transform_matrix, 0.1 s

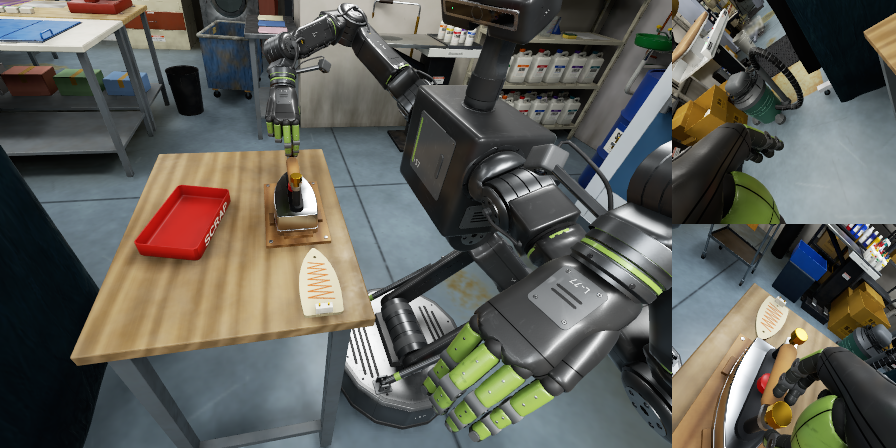R 395 -152 1013, -1 0 -100, 8 100 0, 31, tips 15 24 124, 24 70 125, 6 70 125, -10 40 66, -21 39 59. L 270 480 1099, 1 0 -100, -97 -26 -1, 96, tips 15 12 123, 21 -106 124, 4 -106 125, -13 -107 122, -28 -104 102. Base. Camera 462 596 1406, -20 -73 -65, -98 20 6
right matrix: -0.996 0.084 -0.008 0.395 0.084 0.996 0.003 -0.152 0.009 0.002 -1.000 1.013; gripper: 0.031; thumb: 0.015 0.024 0.124; index: 0.024 0.070 0.125; middle: 0.006 0.070 0.125; ring: -0.010 0.040 0.066; little: -0.021 0.039 0.059
left matrix: 0.257 -0.966 0.009 0.270 -0.966 -0.257 0.000 0.480 0.002 -0.008 -1.000 1.099; gripper: 0.096; thumb: 0.015 0.012 0.123; index: 0.021 -0.106 0.124; middle: 0.004 -0.106 0.125; ring: -0.013 -0.107 0.122; little: -0.028 -0.104 0.102
base: 0.000 0.000 0.000

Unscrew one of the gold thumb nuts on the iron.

right matrix: -0.997 0.082 -0.008 0.394 0.082 0.997 0.003 -0.152 0.008 0.002 -1.000 1.012; gripper: 0.023; thumb: 0.015 0.029 0.124; index: 0.024 0.066 0.125; middle: 0.006 0.065 0.125
left matrix: 0.257 -0.966 0.009 0.270 -0.966 -0.257 -0.001 0.479 0.003 -0.008 -1.000 1.099
